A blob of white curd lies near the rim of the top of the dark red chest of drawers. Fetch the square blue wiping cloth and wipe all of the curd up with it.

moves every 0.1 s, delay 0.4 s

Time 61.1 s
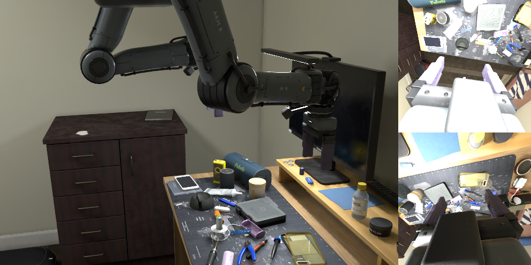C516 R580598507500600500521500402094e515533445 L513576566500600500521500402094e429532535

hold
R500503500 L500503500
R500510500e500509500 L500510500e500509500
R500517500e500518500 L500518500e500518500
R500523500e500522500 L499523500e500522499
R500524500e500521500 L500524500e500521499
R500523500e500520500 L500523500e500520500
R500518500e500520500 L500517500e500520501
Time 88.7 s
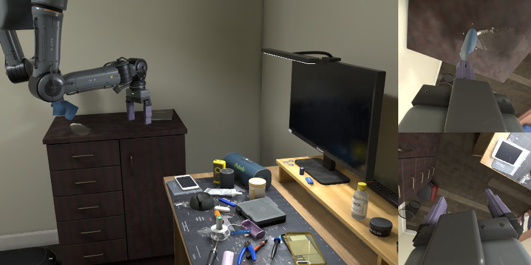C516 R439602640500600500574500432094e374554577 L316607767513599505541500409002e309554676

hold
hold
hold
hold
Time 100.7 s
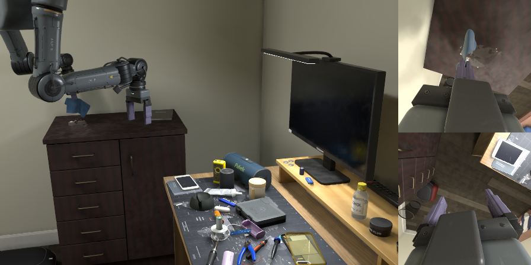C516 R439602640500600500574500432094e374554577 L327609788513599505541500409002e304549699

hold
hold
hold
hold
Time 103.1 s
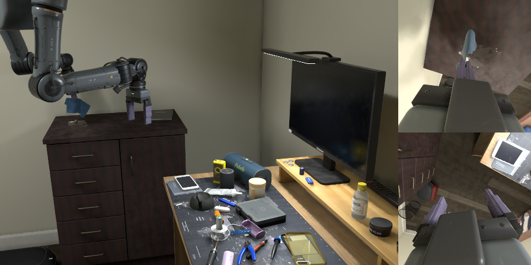C516 R439602640500600500574500432094e374554577 L327609788513599505541500409002e304549699

hold
hold
hold
hold
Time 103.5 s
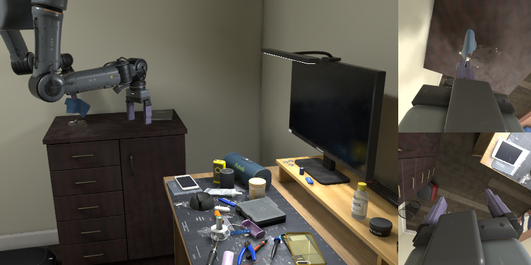C516 R439602640500600500574500432094e374554577 L327609788513599505541500409002e304549699

hold
hold
hold
hold
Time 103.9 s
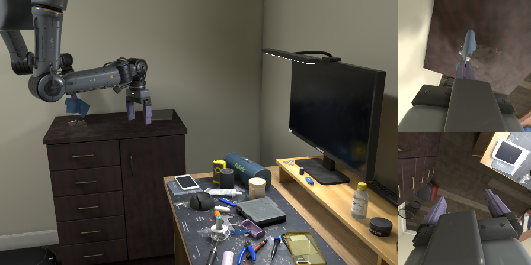C516 R439602640500600500574500432094e374554577 L327609788513599505541500409002e304549699

hold
hold
hold
hold
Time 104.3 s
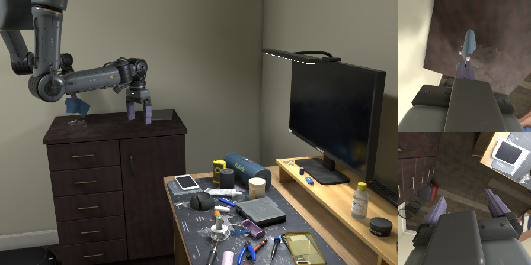C516 R439602640500600500574500432094e374554577 L327609788513599505541500409002e304549699

hold
hold
hold
hold
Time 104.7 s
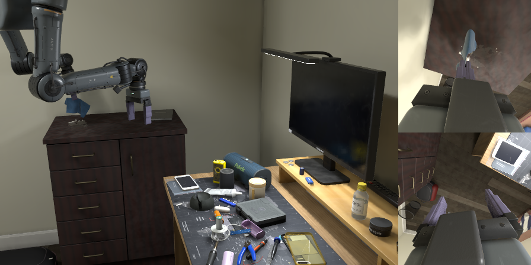C516 R439602640500600500574500432094e374554577 L327609788513599505541500409002e304549699

hold
hold
hold
hold
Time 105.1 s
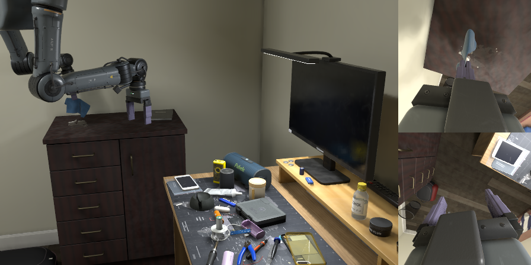C516 R439602640500600500574500432094e374554577 L327609788513599505541500409002e304549699

hold
hold
hold
hold
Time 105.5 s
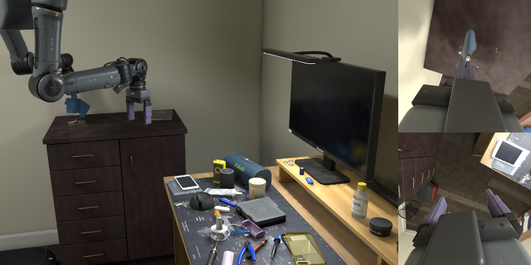C516 R439602640500600500574500432094e374554577 L327609788513599505541500409002e304549699

hold
hold
hold
hold
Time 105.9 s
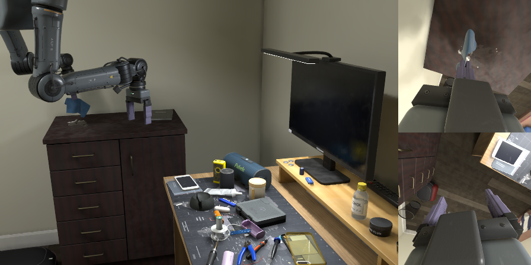C516 R439602640500600500574500432094e374554577 L327609788513599505541500409002e304549699

hold
hold
hold
hold
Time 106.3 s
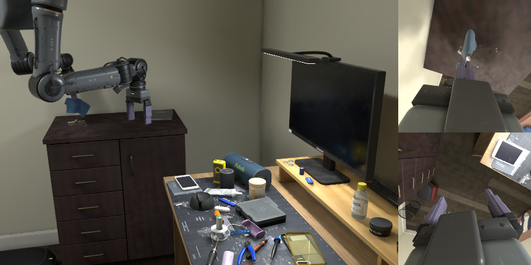C516 R439602640500600500574500432094e374554577 L327609788513599505541500409002e304549699

hold
hold
hold
hold
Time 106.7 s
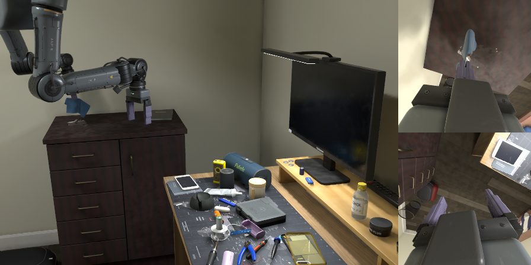C516 R439602640500600500574500432094e374554577 L327609788513599505541500409002e304549699

hold
hold
hold
L493506510
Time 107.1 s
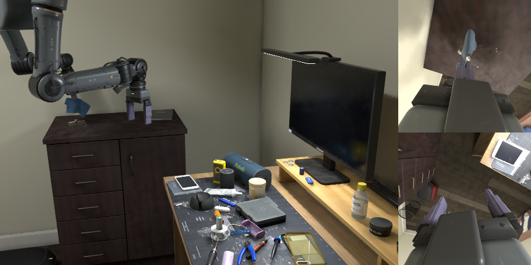C516 R439602640500600500574500432094e374554577 L327609788513599505541500409002e304549699

L487513519
L486518518
L491521510
L496523499
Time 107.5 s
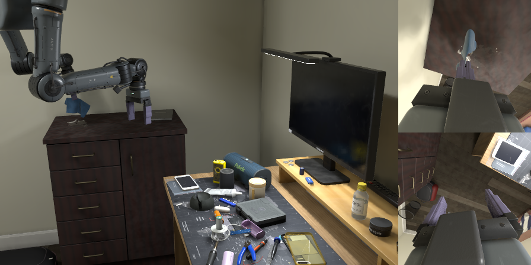C516 R439602640500600500574500432094e374554577 L327609789513599505541500409002e304549699

L500522493
L502520489
L504516488
L506514489
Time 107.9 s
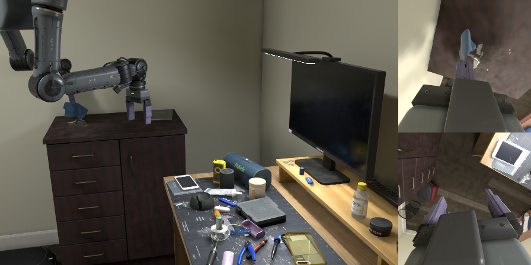C516 R439602640500600500574500432094e374554577 L322618795513599505541499409002e300545707

L507512491
L508510492
L507509491
L503508489
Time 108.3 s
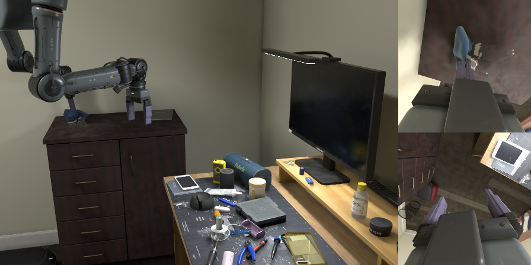C516 R439602640500600500574500432094e374554577 L323626790513599505541500409002e298547705

L499507488
L499506488
L502506489
L507506491e504503492
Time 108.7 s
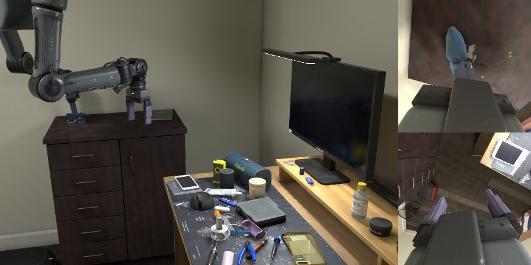C516 R439602640500600500574500432094e374554577 L326630786513599505541500409002e298548702

L510506493
L508504492
L503503489
L498502487
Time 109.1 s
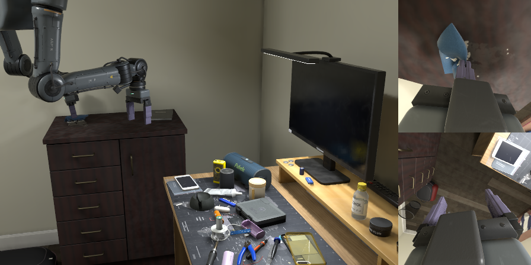C516 R439602640500600500574500432094e374554577 L327633781513599505541500409002e297550698

L497500487
L502497490
L508494492
L511492493
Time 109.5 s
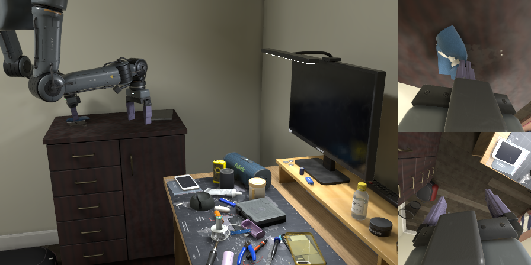C516 R439602640500600500574500432094e374554577 L329635777513599505541500409002e298551694

L510492493
L504492491
L499492489
L498493488
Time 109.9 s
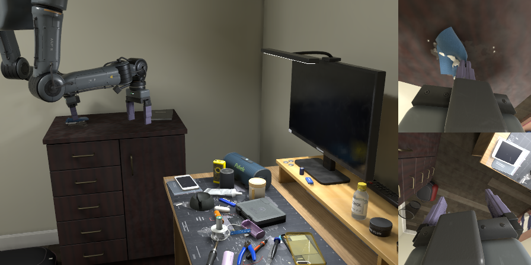C516 R439602640500600500574500432094e374554577 L331633773513599506541500409002e298552689

L501492489
L505492491
L509494491
L511494492
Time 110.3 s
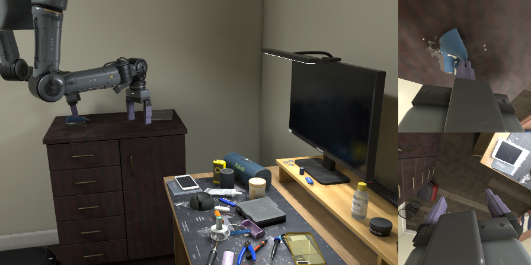C516 R439602640500600500574500432094e374554577 L332630769513599506541500409002e299553684

L510494491
L506494489
L503494487
L503493486
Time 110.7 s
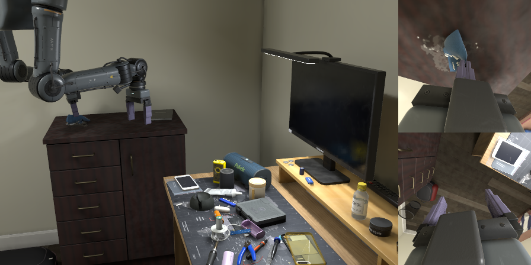C516 R439602640500600500574500432094e374554577 L335626764513599506541500409002e299554679

L504490486
L504483486
L504475488
L505472488
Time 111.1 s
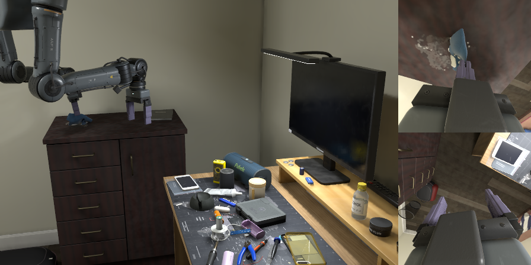C516 R439602640500600500574500432094e374554577 L338623759513599506541500409002e300555675

L506473488
L504484492
L501495498
hold
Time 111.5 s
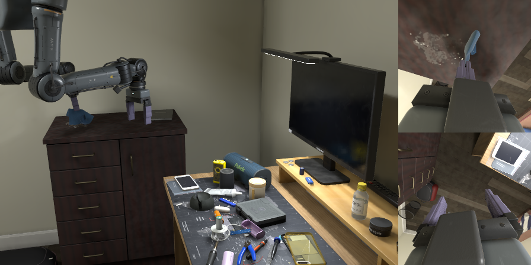C516 R439602640500600500574500432094e374554577 L340615753513599506541500409002e302555668

hold
hold
hold
hold
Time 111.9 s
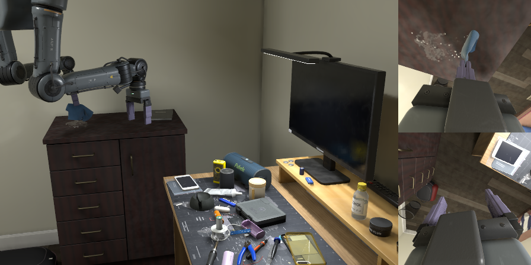C516 R439602640500600500574500432094e374554577 L341609751513599505541500409002e304554664

hold
hold
hold
hold
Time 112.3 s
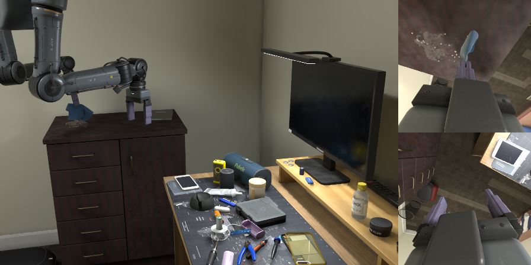C516 R439602640500600500574500432094e374554577 L341609751513599505541500409002e304554664

hold
hold
hold
hold
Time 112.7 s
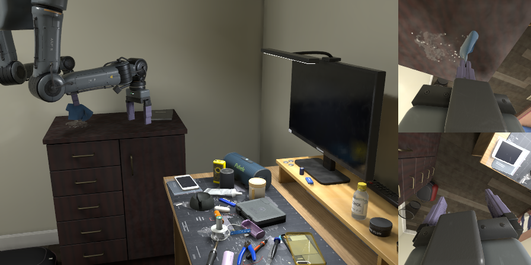C516 R439602640500600500574500432094e374554577 L341609751513599505541500409002e304554664

hold
hold
hold
hold
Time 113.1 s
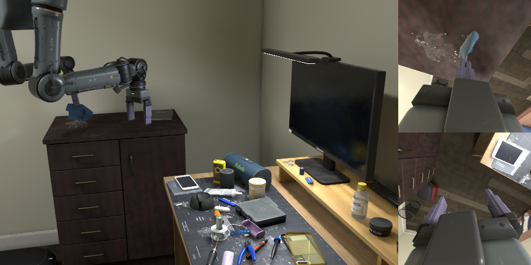C516 R439602640500600500574500432094e374554577 L341609751513599505541500409002e304554664

hold
hold
hold
hold
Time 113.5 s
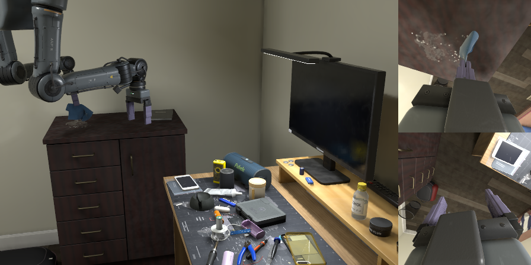C516 R439602640500600500574500432094e374554577 L341609751513599505541500409002e304554664

hold
hold
hold
hold
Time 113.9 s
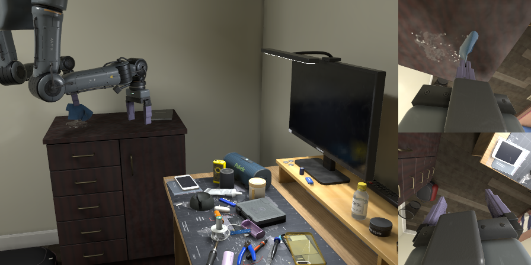C516 R439602640500600500574500432094e374554577 L341609751513599505541500409002e304554664

hold
hold
hold
hold
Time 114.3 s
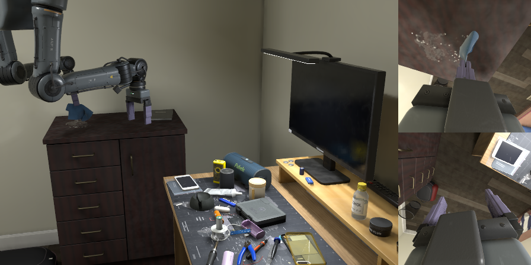C516 R439602640500600500574500432094e374554577 L341609751513599505541500409002e304554664

hold
hold
hold
hold
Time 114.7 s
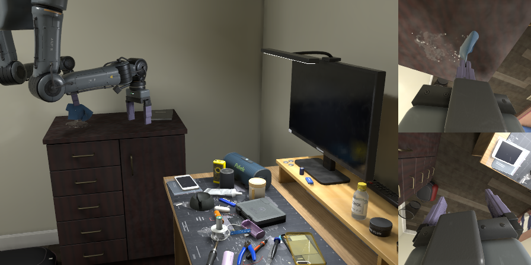C516 R439602640500600500574500432094e374554577 L341609751513599505541500409002e304554664

hold
hold
hold
hold
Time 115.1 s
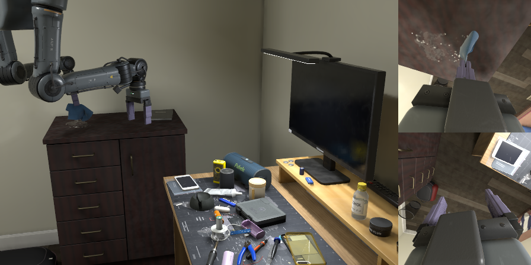C516 R439602640500600500574500432094e374554577 L341609751513599505541500409002e304554664

hold
hold
hold
hold
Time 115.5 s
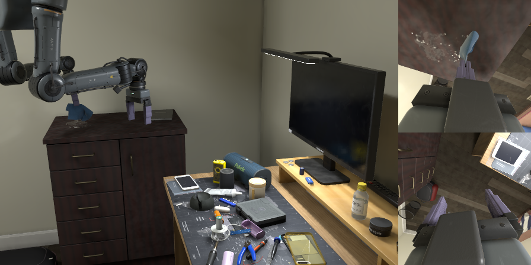C516 R439602640500600500574500432094e374554577 L341609751513599505541500409002e304554664

hold
hold
hold
hold
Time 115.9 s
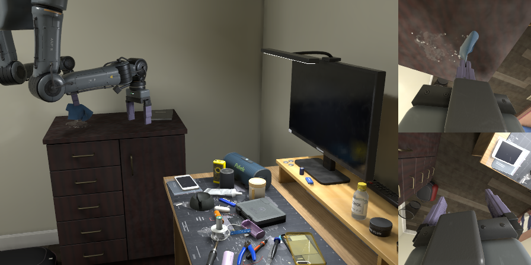C516 R439602640500600500574500432094e374554577 L341609751513599505541500409002e304554664

hold
L503502482
L505506466
L503516466
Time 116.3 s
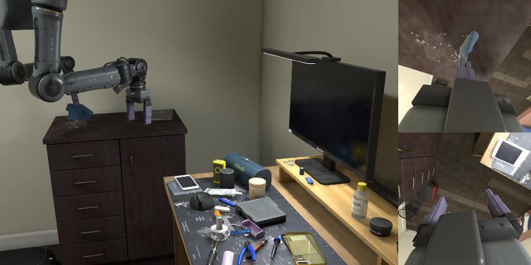C516 R439602640500600500574500432094e374554577 L341609751513599505541500409002e304554664

L499522479
L495524496
L492525507
L492522513
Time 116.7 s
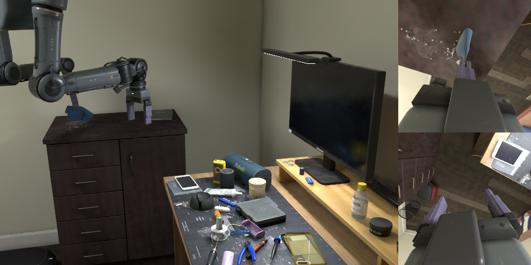C516 R439602640500600500574500432094e374554577 L343611741513599506541500409002e301554658

L492518515
L493514516
L495511516
L496507516
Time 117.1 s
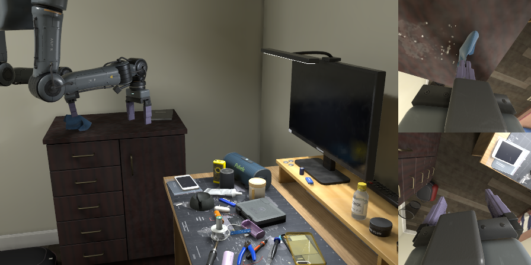C516 R439602640500600500574500432094e374554577 L340622740513599505541499409002e295554658

L496505516
L495504516
L495504516
L492504514
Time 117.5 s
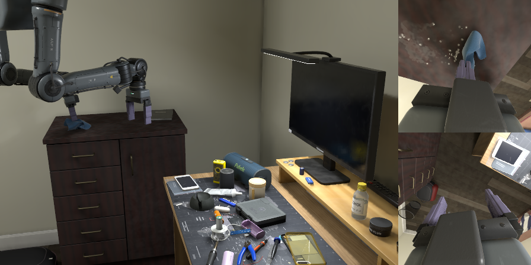C516 R439602640500600500574500432094e374554577 L338628747513599505541500409002e295555664

L490503513
L488503512
L489504513
L493504515
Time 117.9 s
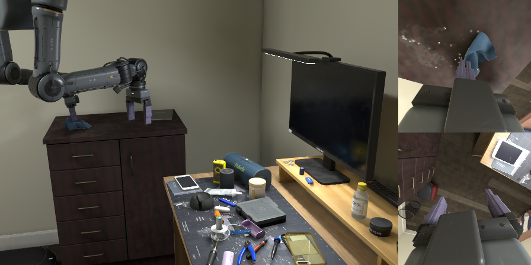C516 R439602640500600500574500432094e374554577 L335630754513599505541500409002e296555670

L496504516
L498503517
L498503516
L495504515
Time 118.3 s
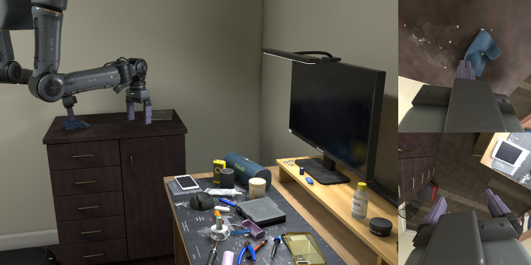C516 R439602640500600500574500432094e374554577 L330632760513599505541499409002e296555675

L491504513
L489504512
L489503512
L493501514
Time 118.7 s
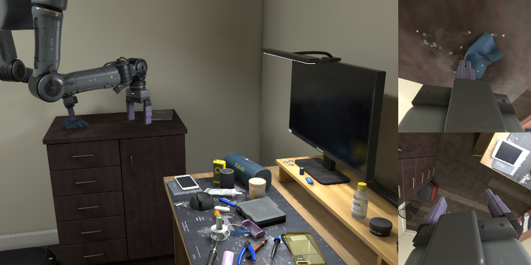C516 R439602640500600500574500432094e374554577 L329633767513599505541500409002e296554682

L497498516
L500497516
L501496516
L498495515
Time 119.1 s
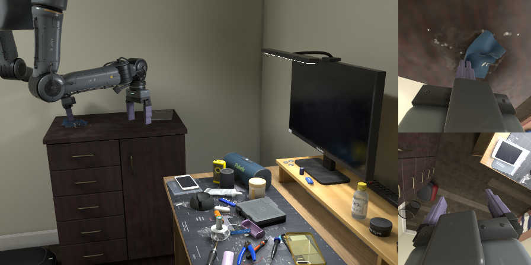C516 R439602640500600500574500432094e374554577 L324635773513599505541499409002e295553688

L494493514
L491493512
L491492512
L494492512
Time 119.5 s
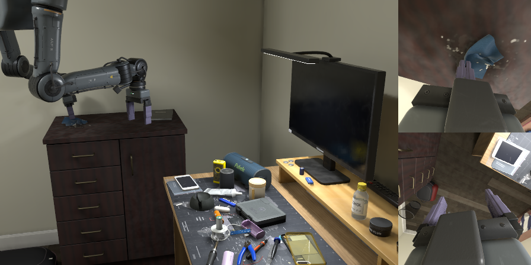C516 R439602640500600500574500432094e374554577 L324633780513599505541500409002e296551695

L497491514
L499491515
L500491515
L499490513
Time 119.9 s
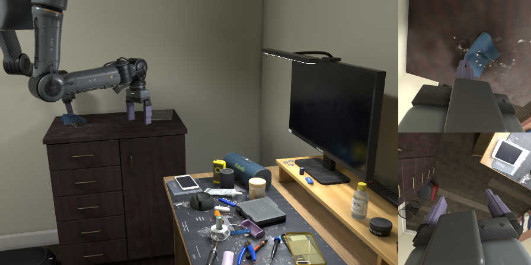C516 R439602640500600500574500432094e374554577 L320630785513599505541500409002e295549700

L496488511
L495486508
L496484506
L499480503
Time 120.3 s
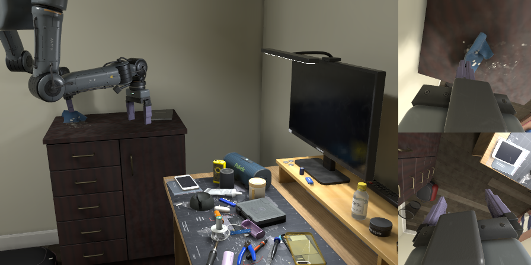C516 R439602640500600500574500432094e374554577 L320626792513599505541500409002e296546705

L501477500
L501477499
L500479499
L499487500
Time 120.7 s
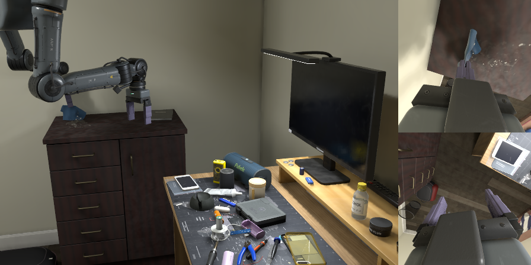C516 R439602640500600500574500432094e374554577 L318619795513599506541500409002e297545708

L499496500
L500500500
hold
hold
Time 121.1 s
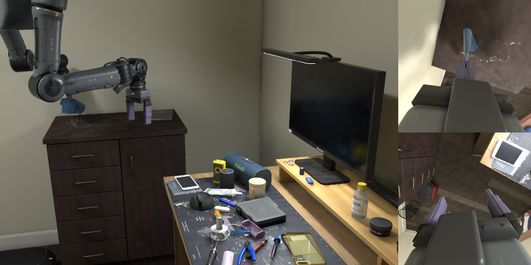C516 R439602640500600500574500432094e374554577 L318610795513599506541500409002e300546706

hold
hold
hold
hold
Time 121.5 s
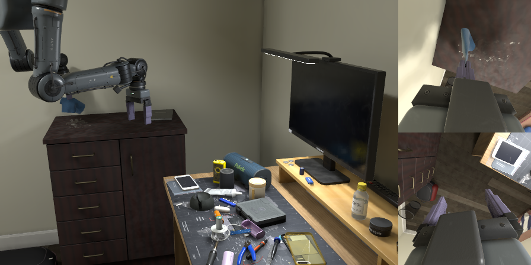C516 R439602640500600500574500432094e374554577 L318609795513599505541500409002e300546706

hold
hold
hold
hold
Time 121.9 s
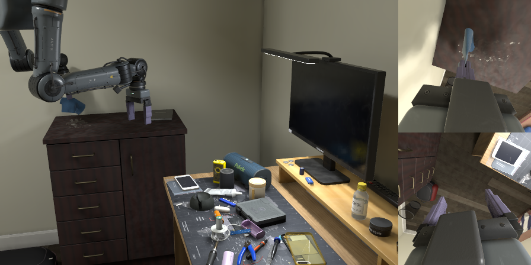C516 R439602640500600500574500432094e374554577 L318609795513599505541500409002e300546706

hold
hold
hold
hold
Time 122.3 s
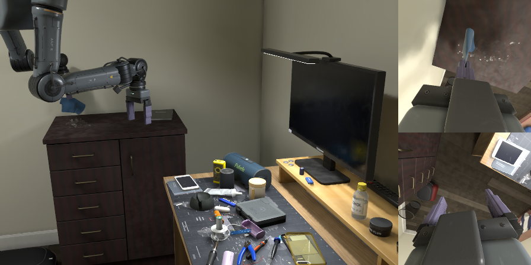C516 R439602640500600500574500432094e374554577 L318609795513599505541500409002e300546706

hold
hold
hold
hold
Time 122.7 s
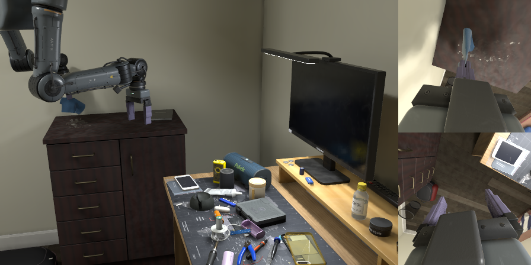C516 R439602640500600500574500432094e374554577 L318609795513599505541500409002e300546706

hold
hold
hold
hold
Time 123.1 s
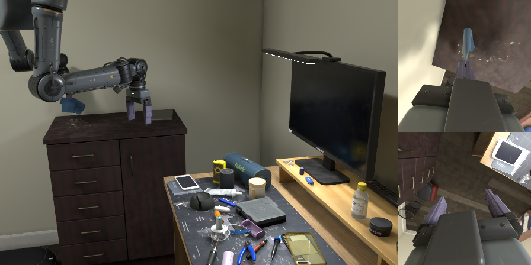C516 R439602640500600500574500432094e374554577 L318609795513599505541500409002e300546706

hold
hold
hold
L509506505
